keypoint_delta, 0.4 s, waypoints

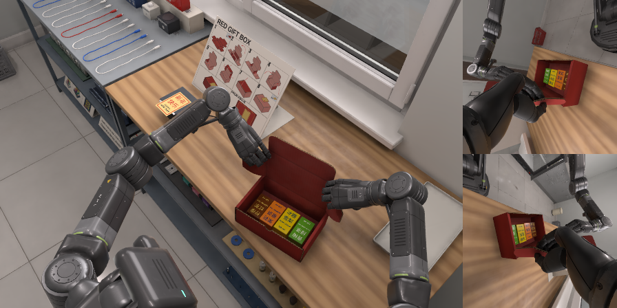R 287 926 568, 1 88 47, -100 1 0, 0, tips 17 46 120, 22 57 124, 5 63 125, -13 68 121, -27 76 109. L 62 927 725, 44 88 17, -34 -1 94, 3, tips 17 -37 120, 21 -51 121, 4 -60 123, -12 -62 121, -28 -75 109. Base. Camera 1115, -1 78 63, 100 1 0

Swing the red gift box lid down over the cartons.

R463501502535498491537498504t503522488i498486495m500492497r500494499l499499500 L516500465479498527486498541t501481493i499514496m500510498r500505499l500503500
